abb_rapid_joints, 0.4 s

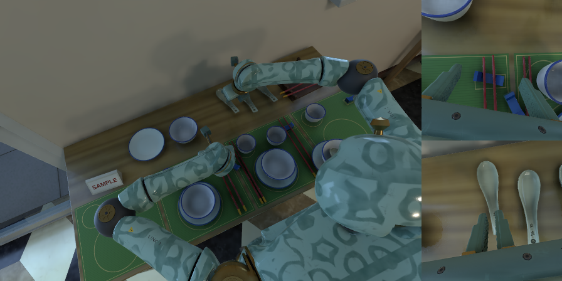R joints 118 12 -98 76 104 -87 86, 689 -24 95, 41 5 -91, 11 -99 -1, 13. L joints 109 44 -92 134 -151 98 48, 513 130 59, 46 -11 -88, -24 -97 -1, 90. Torso joints 135. Base. Camera 212 209 784, 44 -10 -89, -40 -91 -9
T_ROB_R: MoveAbsJ [118.1,12.1,-97.9,76.4,103.9,-87.0,86.4], vmax, fine, tool0;
T_ROB_R: g_MoveTo 12.5;
T_ROB_L: MoveAbsJ [108.6,44.4,-92.5,133.5,-150.6,98.4,47.6], vmax, fine, tool0;
T_ROB_L: g_MoveTo 89.6;
Set_torso [135.2];
Set_base [0.0,0.0,0.0];

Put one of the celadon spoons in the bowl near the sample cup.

T_ROB_R: MoveAbsJ [113.6,11.8,-99.5,76.0,98.4,-83.2,86.8], vmax, fine, tool0;
T_ROB_R: g_MoveTo 40.5;
T_ROB_L: MoveAbsJ [105.7,44.3,-95.7,132.4,-154.5,95.4,50.0], vmax, fine, tool0;
T_ROB_L: g_MoveTo 73.6;
Set_base [0.0,0.1,0.0];
